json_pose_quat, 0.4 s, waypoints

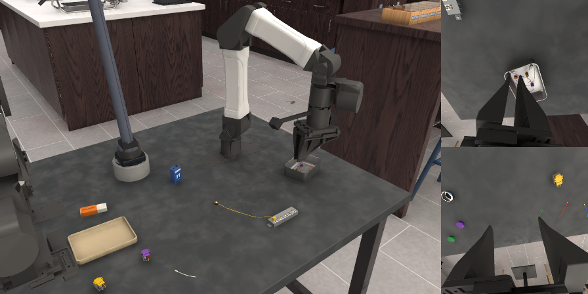R 397 -296 121, -1 0 -100, -7 100 0, 75. L 283 368 79, 2 -4 -100, -97 24 -3, 14. Camera 892 -250 575, -75 46 -48, 53 85 0
{"right": {"position": [0.397, -0.296, 0.121], "rotation": [0.006, 0.033, -0.999, 0.000], "gripper": 0.075}, "left": {"position": [0.283, 0.368, 0.079], "rotation": [0.002, 0.617, -0.786, 0.021], "gripper": 0.014}}

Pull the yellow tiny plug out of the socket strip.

{"left": {"position": [0.327, 0.304, 0.079], "rotation": [-0.004, 0.422, -0.906, 0.010]}}
